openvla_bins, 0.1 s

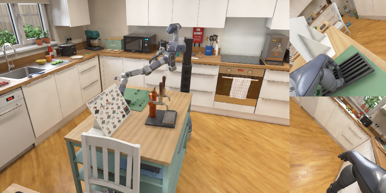R 133 -477 2867, 1 91 42, -99 -6 14, 96, tips 15 -12 123, 21 106 124, 4 106 125, -13 107 122, -28 104 102. L -246 19 1941, 1 91 42, 40 -38 83, 17, tips 15 -24 124, 15 -68 125, 6 -44 68, -10 -40 60, -21 -40 55. Base. Camera 877, 0 -91 -42

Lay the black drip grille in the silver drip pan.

128 128 128 128 128 128 255 128 128 128 128 128 128 128 128 128 128 128 128 128 128 128 131 115 133 128 138 131 7 128 128 128 128 128 128 128 128 127 128 127 127 128 127 127 128 128 128
